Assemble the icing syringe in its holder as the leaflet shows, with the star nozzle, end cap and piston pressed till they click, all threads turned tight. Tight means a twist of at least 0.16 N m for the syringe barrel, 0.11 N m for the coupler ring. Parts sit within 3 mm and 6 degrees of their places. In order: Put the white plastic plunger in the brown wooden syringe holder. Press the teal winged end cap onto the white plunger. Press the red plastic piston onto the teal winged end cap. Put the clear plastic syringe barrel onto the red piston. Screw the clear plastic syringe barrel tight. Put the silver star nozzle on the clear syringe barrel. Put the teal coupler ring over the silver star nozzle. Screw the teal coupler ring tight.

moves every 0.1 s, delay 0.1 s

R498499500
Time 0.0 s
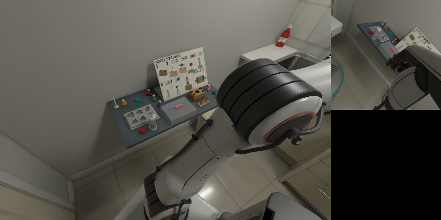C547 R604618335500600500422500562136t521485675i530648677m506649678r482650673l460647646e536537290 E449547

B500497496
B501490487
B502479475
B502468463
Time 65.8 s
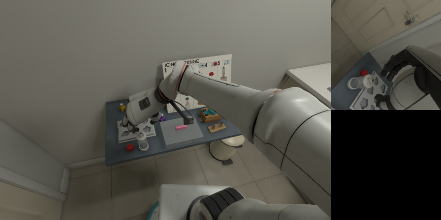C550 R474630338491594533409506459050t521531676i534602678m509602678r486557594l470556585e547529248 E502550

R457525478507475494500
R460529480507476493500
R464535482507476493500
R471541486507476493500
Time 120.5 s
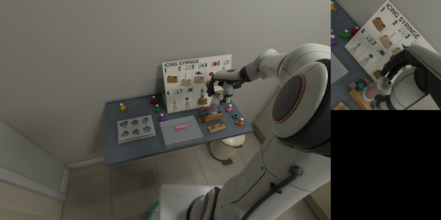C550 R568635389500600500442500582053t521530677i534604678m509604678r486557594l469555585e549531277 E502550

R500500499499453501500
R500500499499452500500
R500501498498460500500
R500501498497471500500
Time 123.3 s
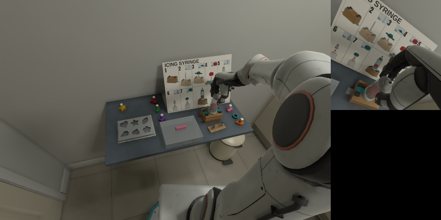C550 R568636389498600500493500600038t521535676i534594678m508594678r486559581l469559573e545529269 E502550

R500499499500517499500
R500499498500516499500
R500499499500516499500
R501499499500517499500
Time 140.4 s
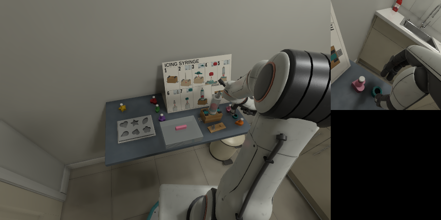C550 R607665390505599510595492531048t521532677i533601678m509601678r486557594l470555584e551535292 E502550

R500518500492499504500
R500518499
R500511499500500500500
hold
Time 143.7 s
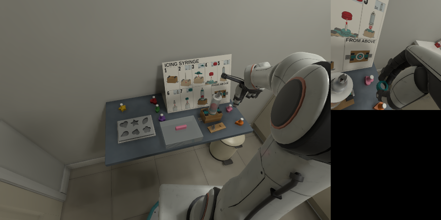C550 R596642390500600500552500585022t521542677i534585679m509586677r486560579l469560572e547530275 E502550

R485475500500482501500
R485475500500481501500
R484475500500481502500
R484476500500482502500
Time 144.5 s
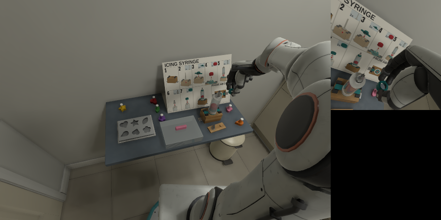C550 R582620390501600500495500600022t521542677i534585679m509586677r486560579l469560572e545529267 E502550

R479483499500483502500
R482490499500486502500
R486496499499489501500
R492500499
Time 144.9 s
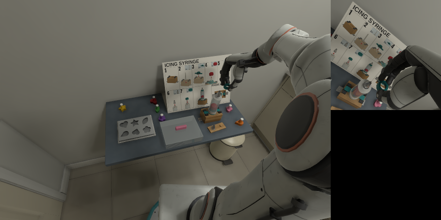C550 R574614390501600501472500596022t521542677i534585679m509586677r486560579l469560572e545529268 E502550

hold
hold
R500500499500500501500i497486495r500501500
hold
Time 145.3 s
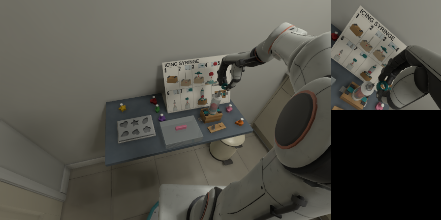C550 R572614390500600500469500595022t521542677i534585678m509586677r486560579l469560572e545529268 E502550

R499500499
R494500498
R489501497
R489504498
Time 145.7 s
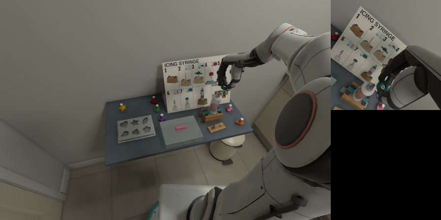C550 R571614389500600500469500595022t521542677i534585678m509586677r486561580l469560572e544529267 E502550

R492506498
R496506499
R498505499
R500506499
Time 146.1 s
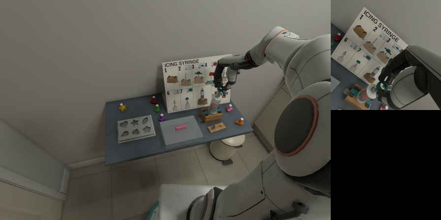C550 R568617389500600500469500595022t521542677i534585678m509586677r486561580l469560572e544529267 E502550

R500507499
R500512499
R500516500
R500516500
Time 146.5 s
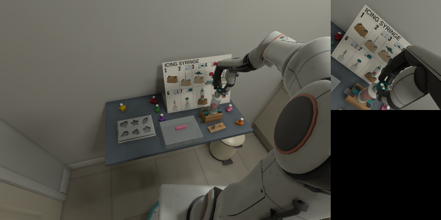C550 R568621389500600500469500595022t521542677i534585678m509586677r486561580l469560572e545529268 E502550

R500514499
R500511499
R500509499
hold
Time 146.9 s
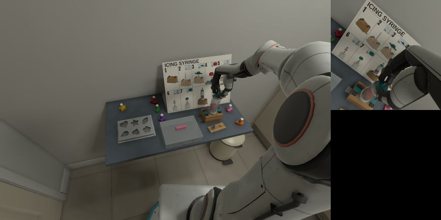C550 R568627389500600500469500595022t521542677i534585678m509586677r486561580l469560572e545529269 E502550

hold
R500502499500511500500
R501502499500522500500
R500501498500523500500
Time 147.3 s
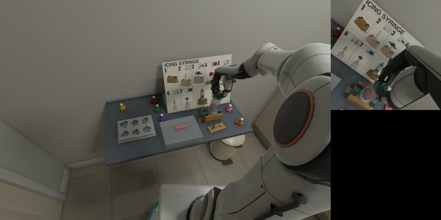C550 R568628389499600500480500598022t521542677i534585678m509586677r486561580l469560572e544529266 E502550

R500502498500520500500
R500502499500519500500
R500501499500519499500
R500502499500519499500
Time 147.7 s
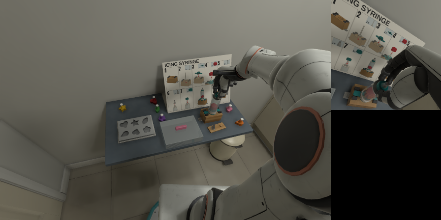C550 R568628389498600500507500600022t521542677i534585678m509586677r486561580l469560572e542528263 E502550

R500502499500519499500
R500501498499520500500
R500502499499520500500
R500502499499519499500
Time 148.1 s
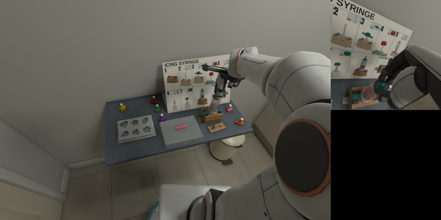C550 R568628389498600500536500593022t520542677i534585678m509586677r486561580l469560572e541528261 E502550

R500501498499520499500
R501502499500522499500
R501502499500529499500
R500501499499535500500
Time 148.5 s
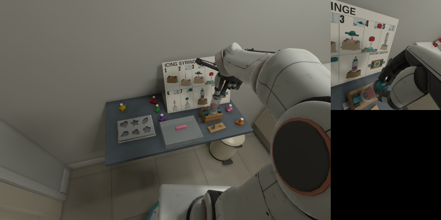C550 R568628389499600500563500578022t520542677i534585678m509586677r486561580l469560572e541528263 E502550

R500502499499540500500
R501502499499546500500
R501501499499550499500
R500501499498550500500
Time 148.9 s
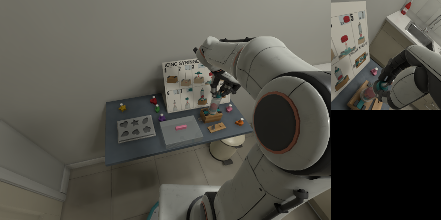C550 R568628389499600502598501519022t521542677i534585678m509586677r486561580l469560572e540531281 E502550

R500502499498550500500
R500502498498551500500t504524493i496485495m500490496
R500501498498552501500
R500502499499552501500
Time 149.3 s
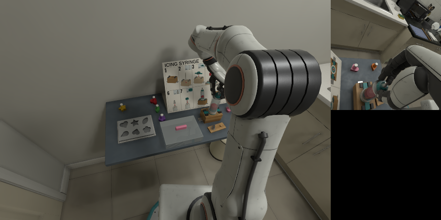C550 R568628388500600501589500454022t521542677i534585678m509586677r486561580l469560572e540537298 E502550

R500502499499554501500
R500501498499554501500
R500501499500552501500
R499501499500551501500
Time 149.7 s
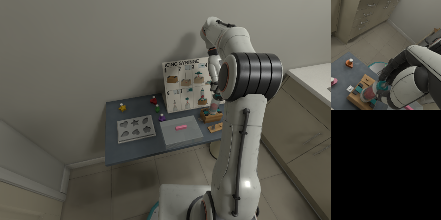C550 R568628388501600500528500404022t522542677i533585678m509586677r486561580l469560572e546549316 E502550

R500501499500550502500
R500501499500546502500t501525493m500491497
R500501499500541501500
R500501499501536501500
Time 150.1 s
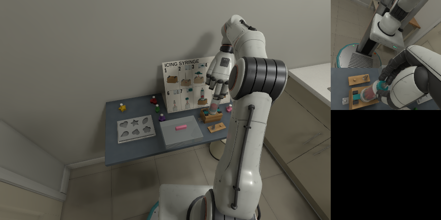C550 R568628388501600499456500410022t522542677i533585678m509586677r486561580l469560572e555554320 E502550

R500501499501531501500
R500500499501524501500
hold
R500501499501503501500
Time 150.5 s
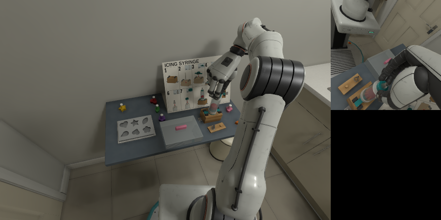C550 R567628388501600499421500439022t520542677i533585678m510586678r486561580l469560572e559551316 E502550

hold
hold
R500500499t502514496i499492497m500495498
R501500499501499500500t500501500i500499500m500499500
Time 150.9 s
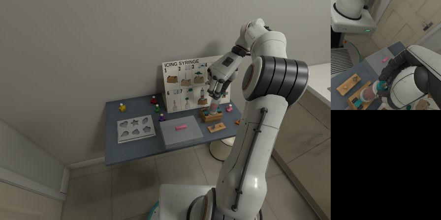C550 R567628388500600499419499441022t520542677i533585678m510586678r486561580l469560572e560551315 E502550

Rt500499500i500501500m500501500
R500500499500499500500t500499500i499501500m500502500
R500500499500498500500t500499500i499502500m500502500
R500500499500496500500t500498500i500502500m500502500
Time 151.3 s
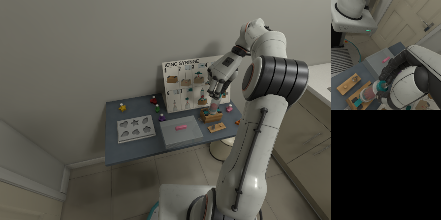C550 R568628388500600500420499440027t520539677i533587679m510588678r486561580l469560572e560550315 E502550

R500499499500489500500t500496500i500508500m500506500r500499502l500499502
R500499499500479500500t501498500r500499505l501497507
R500500499500470499500t501501500i501504500r500498505l501498505
R500500499500464499500m499500500r500498509l501498508
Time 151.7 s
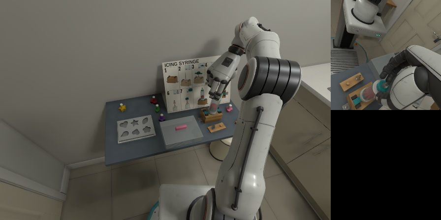C550 R568628388499600500436500423036t521536677i533594679m510594678r486560584l469557577e558552317 E502550

R500500499500461499500t500502500r500498507
R500499499499456499500r500499507l501499505
R500499499499451499500i500499499r500500503
R500499499499449499500r500500502
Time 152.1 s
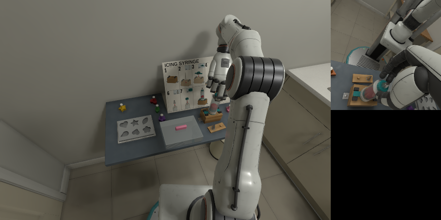C550 R568628388499600501505501400033t521539677i534594678m509593678r486557593l470555584e549551319 E502550

R500499498499449498500
R500498499500449498500
R500498499500450499500
R501498499500449499500
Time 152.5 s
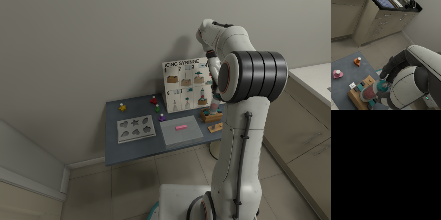C550 R568629388499600500566501425033t521539677i534593678m509593678r486557594l470555584e543544310 E502550

R501498499501449499500
R500498499501449499500t500501499
R499498499501450500500
R500498499501450500500
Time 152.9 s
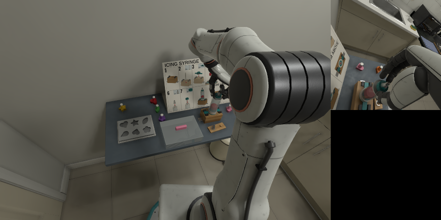C550 R568629389499600498600501503033t521539676i534593678m509593678r486557594l470555584e540532285 E502550

R501498499502453500500
R500498499502455500500
R500498499502458500500
R500498499502464500500
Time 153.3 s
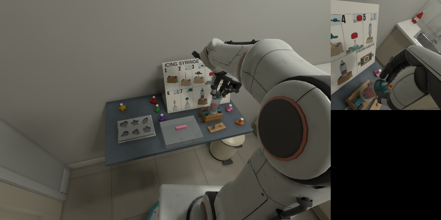C550 R568629389500600498575502566033t521539676i534593678m509593678r486557594l470555584e542529267 E502550

R500498499502474501500
R501499499502478501500
R501499499501479500500
R501498499501479500500
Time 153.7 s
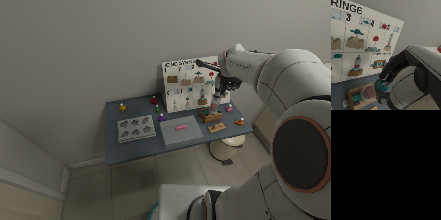C550 R568629389500600499549501587033t521539676i534593678m509593678r486557594l470555584e542528263 E502550

R501498500501480501500
R501499499501481501500
R501499500501481501500
R501499500501481501500
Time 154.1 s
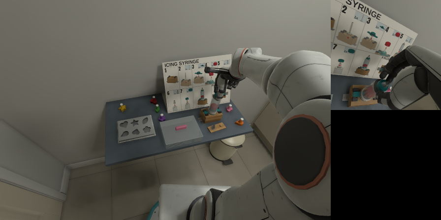C550 R568629389500600499517501599033t521539676i534593678m509593678r486557594l470555584e542528262 E502550

R500499500501481501500
R500499499500480501500
R500499499500478501500
R501499500500477501500
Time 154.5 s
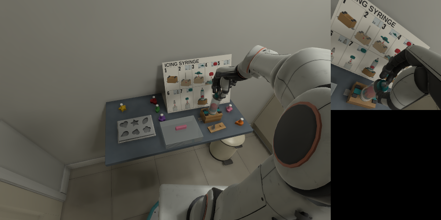C550 R568628389500600499485501599033t521539676i534593678m509593678r486557594l470555584e544529266 E502550

R500499500501477501500
R500499500500474501500
R500499499500468501500
R501500499500463501500
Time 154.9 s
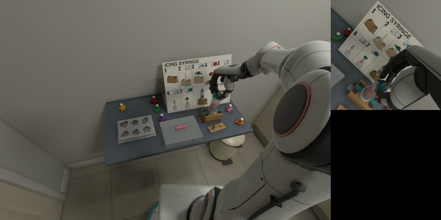C550 R568628389501600500452501588033t521539676i534593678m509593678r486557594l470555584e547529272 E502550

R501500500499459501500
R500500500498455501500
R500500499498459501500
R500500499499469501500
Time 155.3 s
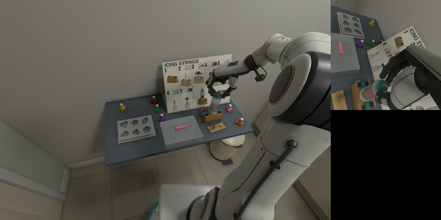C550 R567628389501600501406500535033t521539676i534593678m509593678r486557594l470555584e557536292 E502550

R500499499499482501500
R500499499498493501500
hold
hold
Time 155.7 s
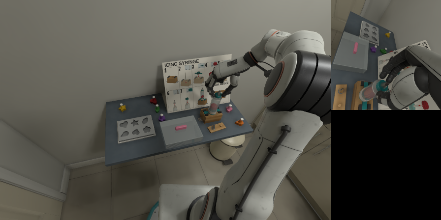C550 R568628389500600500402500519033t521539676i534593678m509593678r486557594l470555584e559538297 E502550

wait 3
R500499498
hold
hold
R499499499m500499500
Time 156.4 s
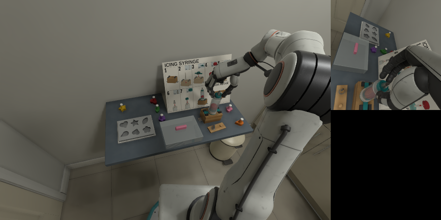C550 R568628389500600500402500520033t521539676i534593678m509593678r486557594l470555584e559539297 E502550

R499499498500501500500t500504500i500496500m500495500
hold
R500499499500501500500t500499500i500496500m500495500
R499500499500502500500i500496500m500495500
R499500499500504500500i500496500m501500500
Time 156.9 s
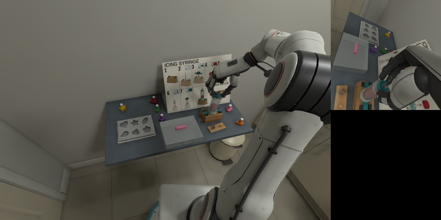C550 R567628389500600499402500521027t521540677i534589678m509588678r486557594l470555584e558538296 E502550

R500499499501511500500i500496500
R501499499501522499500i500496500
R501499498500534499500t501504500i499499500m499497499
R500499499501543500500t502513497i498496498m499492497r500500497l500500498
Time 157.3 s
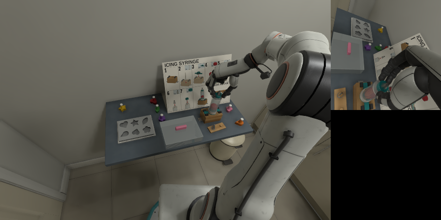C550 R567628389500600499408500539027t521539676i534585678m510589678r486557594l470555584e557536291 E502550

R501499499502543500500t502521495i498492497m499489496r500500496l501500496
R501498499502540499500t502523493i498490496m500489495r500500496l501501496
R501498499501536499500i498489497m500488496r500500496l501501496
R500498499501530499500r500500496l501501497
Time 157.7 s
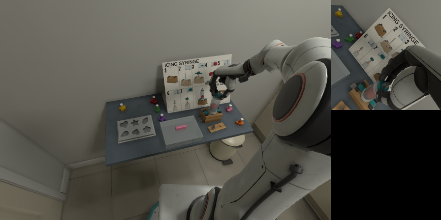C550 R568629389499600498454501589022t522542676i533585677m509587678r486557589l470556580e547530273 E502550

R500498499501525499500t501521494i498488496r500501496l500501497
R500499498501524499500m499487495r500501496l500501497
R501499498501524499500
R501499499500522498500r499501496l500501497
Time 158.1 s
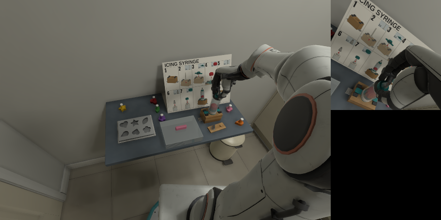C550 R568629389498600499491501600022t521542676i534585678m509587678r486558584l470558576e543529265 E502550

R501499499500520499500
R501499498500519499500
R501499498500519499500t501521494r500502498l500501498
R500499498500519499500
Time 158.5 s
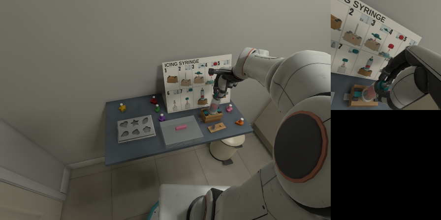C550 R568629389499600499519501598022t521542676i534585678m509587678r486559581l469559574e542528262 E502550

R500499498500520499500
R501499498499521499500
R501499498499522499500
R501499498499522499500
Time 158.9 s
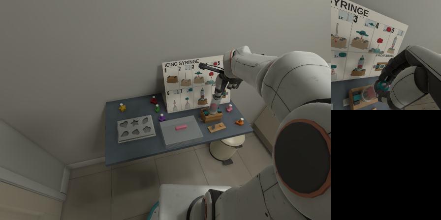C550 R568629389499600500547501588022t521542676i534585678m509587678r486560580l469559572e541528261 E502550

R501499498500523499500
R501499498500531500500
R501499498499539500500
R501499498498543499500t499521494r499501499
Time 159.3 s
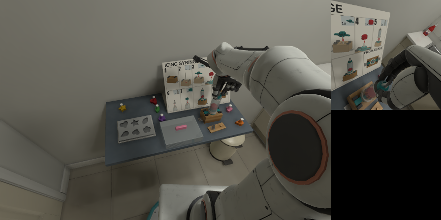C550 R568629389498600501577501563022t522542676i534585678m509587678r486560580l469559572e542529266 E502550

R500499498498546499500
R500499497499548500500
R500499497499550500500
R500499497498549501500
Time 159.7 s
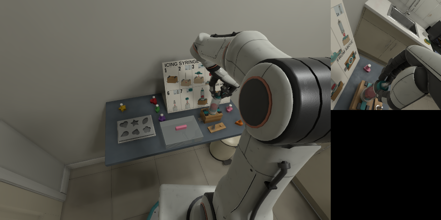C550 R568629388499600502599501489022t521542676i534585678m509586678r485561579l469560572e540534290 E502550

R500499497498549501500
R500499497499549501500
R499499497499550501500
R499499497499550501500
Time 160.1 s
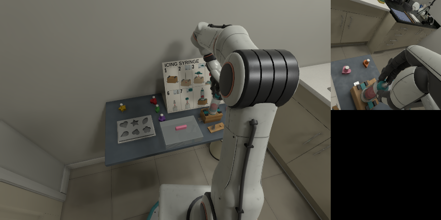C550 R568629388500600501571501429022t521542676i534584678m509586678r485561579l469560572e541541306 E502550

R498500498499551502500i498490497
R498499498500550502500
R498499498500549502500
R498499498500546502500
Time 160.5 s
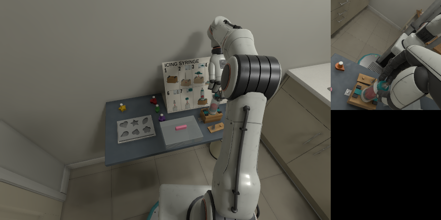C550 R568629388501600501501501400022t521542676i534584678m509586678r485561579l469560572e549552319 E502550

R499499499500542501500
R499499499501539501500
R499499499501535501500
R499498499501529501500
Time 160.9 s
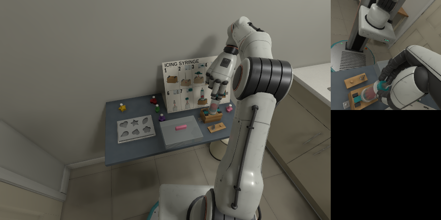C550 R568629388501600499434500425022t520542676i534584678m509586678r485561579l469560572e558552318 E502550

R499499499502517501500
R499499499502507501500
hold
hold
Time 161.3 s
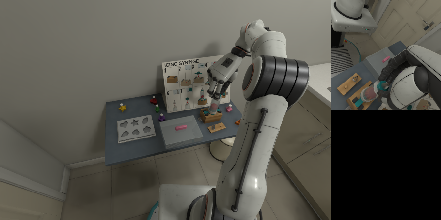C550 R568629388500600500419500442022t520542676i534584678m509586678r485561579l469560572e560550315 E502550

R499498499t500514496i499493498m500492497
R499498499500498500500t500503499i500498499m500498499
Rt500499500i500501500m500501500
Rt500499500i500502500m500501500
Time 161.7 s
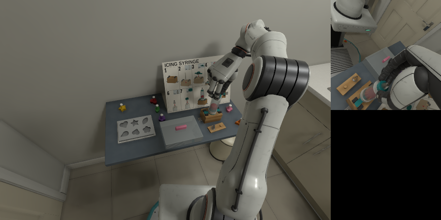C550 R567629388500600500419500441024t521540676i534585678m509587678r485561579l469560572e560550315 E502550

R499499499501498500500t499499500i499502500m500502500
R500499499501496500500t499498500i499502500m500502500
R500499499500488500500t499496500i500504500m500504500
R500500499500478500500
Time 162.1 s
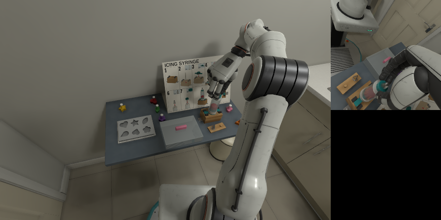C550 R567629388499600501425500434031t520537677i533588678m509590679r485561579l469560572e559551316 E502550

R500500499500469499500t501500500i500505500m500504500r500499502l500499502
R500499499499463499500t501503500r501497509l500497508
R500500499499459499500r501499507l500498505
R500501499499454499500m500500499r501499504l501497505
